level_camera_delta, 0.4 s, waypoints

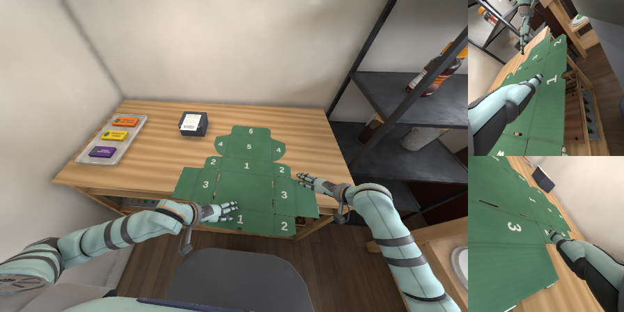R 289 560 251, -5 99 10, -46 -11 88, 19, tips 47 87 62, 22 118 84, 5 120 95. L -70 563 156, 1 100 2, -86 2 -51, 25, tips 47 -87 62, 23 -121 81, 3 -129 86. Base. Head 6 46. Camera 1373, -1 79 61, 100 1 0

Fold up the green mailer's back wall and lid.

R541502596507470502505t501500500i500503497m499509491 L508516492499506501499t501500500i500500500m500500500 B500500500 E500500
